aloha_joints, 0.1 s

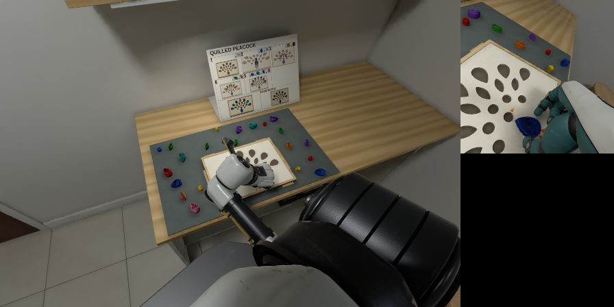R joints -11 6 113 -33 -104 107, 283 -373 42, 16 -6 -98, -34 -94 0, 22, tips 15 20 124, 15 71 125, 6 44 68, -10 41 61, -21 40 55. Torso joints 386. Base. Head -40 52. Camera 54 -52 700, 46 -40 -80, -65 -76 1
[-0.197, 0.107, 1.964, -0.574, -1.808, 1.871, 0.23, 0.015, 0.020, 0.124, 0.015, 0.071, 0.125, 0.006, 0.044, 0.068, -0.010, 0.041, 0.061, -0.021, 0.040, 0.055, 0.386, 0.000, 0.000, 0.000, -0.706, 0.909]

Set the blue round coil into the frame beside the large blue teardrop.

[-0.151, 0.094, 1.980, -0.588, -1.834, 1.791, 0.22, 0.015, 0.021, 0.124, 0.015, 0.072, 0.125, 0.006, 0.043, 0.071, -0.010, 0.041, 0.063, -0.021, 0.039, 0.057, 0.386, 0.000, 0.000, 0.000, -0.705, 0.908]
